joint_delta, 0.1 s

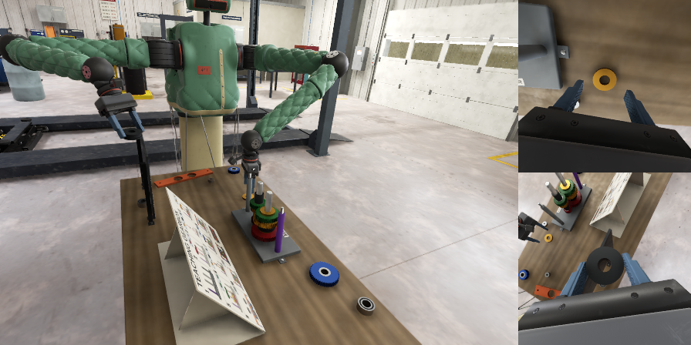R joints 97 85 -100 124 -93 54 3, 666 -423 1100, 44 33 -84, 61 -79 0, 63. L joints 94 22 -127 108 -98 55 -11, 652 12 816, 0 0 -100, -99 13 0, 74. Torso joints 752. Base. Camera 1626 -422 1395, -81 40 -43, 41 91 6

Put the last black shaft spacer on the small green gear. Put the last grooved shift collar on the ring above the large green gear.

R561441454508413514696487 L495499498497494496502500 T499
